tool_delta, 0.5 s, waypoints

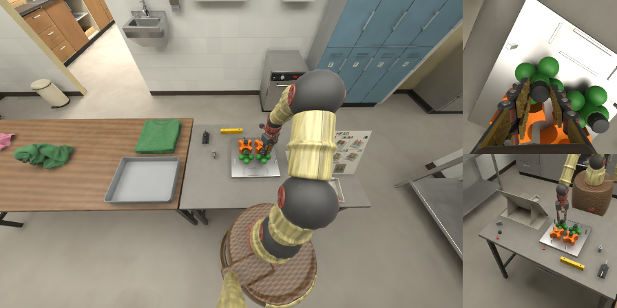R 217 817 554, -1 100 0, -82 0 -57, 30. Base. Camera 1739, 0 84 55, 100 0 0

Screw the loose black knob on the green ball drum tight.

R500500498500500499511 B500501500
